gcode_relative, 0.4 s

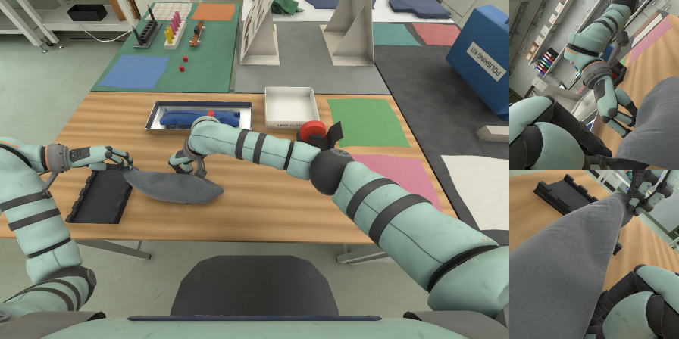R 422 214 834, -10 3 -99, 19 98 1, 0, tips 13 31 105, 18 42 105, 5 43 106. L 401 340 917, 18 -39 -90, -38 82 -43, 0, tips 9 -33 105, 16 -41 105, 4 -42 106. Base. Head 0 52. Camera 133 2 1349, 51 0 -86, 0 -100 0

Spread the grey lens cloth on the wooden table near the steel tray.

T1 G91 G1 X7.8 Y-2.7 Z10.8
